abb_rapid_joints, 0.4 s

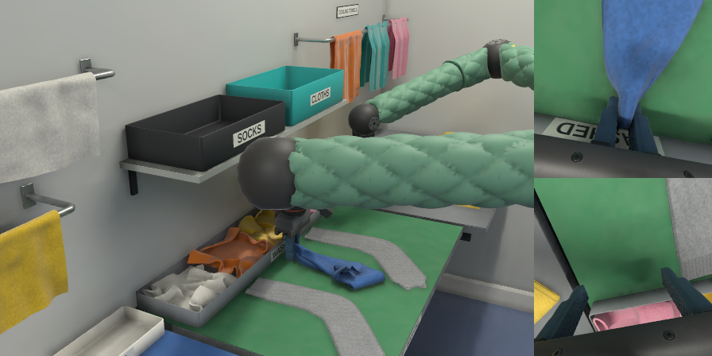R joints 96 57 -109 115 81 -73 60, 708 -284 102, 9 0 -100, 0 100 0, 90. L joints 89 26 -110 97 84 -69 73, 765 12 12, 3 0 -100, 0 100 0, 14. Torso joints 655. Base. Camera 207 1148 684, 45 -82 -34, -88 -48 -1
T_ROB_R: MoveAbsJ [95.6,56.6,-109.4,115.3,81.2,-72.6,60.2], vmax, fine, tool0;
T_ROB_R: g_MoveTo 90.5;
T_ROB_L: MoveAbsJ [89.1,25.9,-110.4,97.2,84.2,-68.8,72.9], vmax, fine, tool0;
T_ROB_L: g_MoveTo 13.6;
Set_torso [655.1];
Set_base [0.0,0.0,0.0];

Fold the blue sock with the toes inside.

T_ROB_R: MoveAbsJ [95.7,56.7,-109.4,115.4,81.2,-72.7,60.2], vmax, fine, tool0;
T_ROB_L: MoveAbsJ [89.8,26.8,-110.4,99.6,81.6,-67.6,73.6], vmax, fine, tool0;
T_ROB_L: g_MoveTo 8.1;
